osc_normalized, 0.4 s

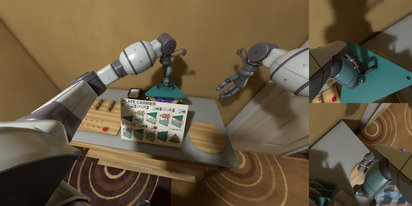R 749 -172 290, -34 63 -70, 30 -63 -71, 44, tips 22 26 153, 30 90 154, 6 90 154. L 711 176 287, -43 -12 -89, -86 -23 45, 6, tips 22 -46 153, 30 -72 155, 6 -73 154. Base. Head 22 46. Camera 120 29 709, 65 26 -72, 37 -93 0

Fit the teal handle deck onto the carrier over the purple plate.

[0.000, 0.000, 0.000, 0.000, 0.000, 0.000, 0.26, 0.000, 0.000, 0.000, 0.000, 0.000, 0.000, 0.000, 0.000, 0.000, 0.003, 0.001, -0.008, 0.000, 0.000, 0.000, 1.00, 0.000, 0.000, 0.000, 0.000, 0.000, 0.000, 0.000, 0.000, 0.000, 0.000, 0.000, 0.000, 0.000, 0.000]
